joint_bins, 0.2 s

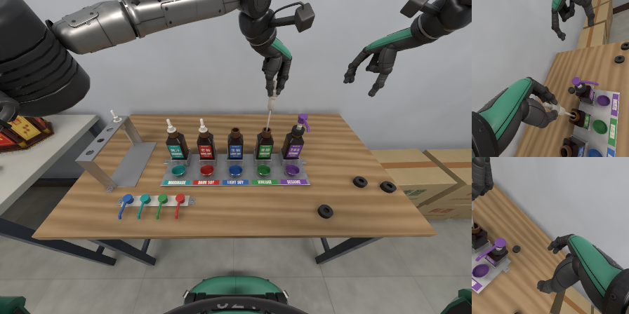R joints 121 66 -99 86 94 -68 10, 580 -353 330, 0 1 -100, 98 20 0, 72, tips 15 3 124, 24 90 126, 6 90 126, -10 40 66, -21 39 59. L joints 112 9 -92 67 96 -60 16, 578 -111 314, 0 -2 -100, -71 70 -1, 9, tips 14 -33 124, 24 -56 125, 6 -57 125, -10 -42 57, -21 -41 52. Torso joints 264. Base. Head 0 41. Camera 128 0 517, 68 0 -74, 0 -100 0

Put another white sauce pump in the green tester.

128 128 128 128 128 128 128 192 128 128 128 128 128 128 128 128 128 128 128 128 128 128 128 121 131 116 138 122 144 135 0 128 128 128 128 128 128 128 128 128 128 128 128 128 128 128 128 128 128 128 128 128
